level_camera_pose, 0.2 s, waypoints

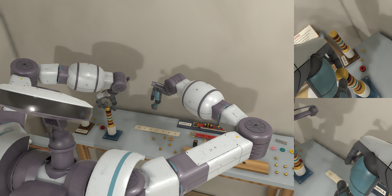R -28 839 1164, -43 90 -1, -4 -1 100, 29, tips 24 24 133, 25 93 135, 9 54 93. L -294 910 1228, -1 100 0, 92 0 -39, 15, tips 25 -33 132, 26 -83 134, 9 -54 88. Camera 1934, -4 57 82, 100 7 0
R493710541457590499496499600029t500500500i500500500m500500500 L426727557499600500592500461015t500500500i500500500m500500500

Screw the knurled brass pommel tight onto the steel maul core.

L426727557500600500567500426000t500493498i501508498m500500496
